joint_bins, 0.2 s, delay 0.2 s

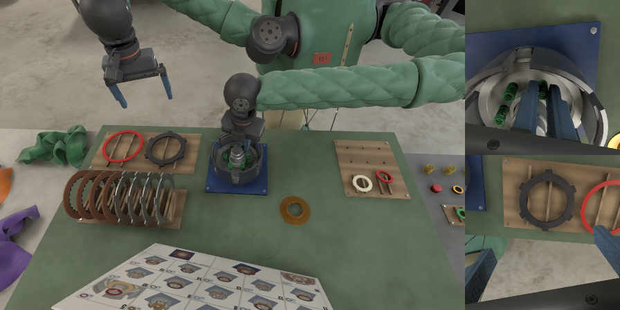R joints 54 130 -40 125 120 -93 5, 326 -666 231, 0 0 -100, 0 -100 0, 110. L joints 106 -16 -90 94 -75 84 -107, 433 -431 69, 0 0 -100, 59 81 0, 11. Torso joints 476. Camera 839 -536 629, -56 10 -82, 24 97 -5

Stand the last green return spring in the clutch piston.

128 128 128 128 128 128 128 255 128 128 128 128 128 128 128 60 128
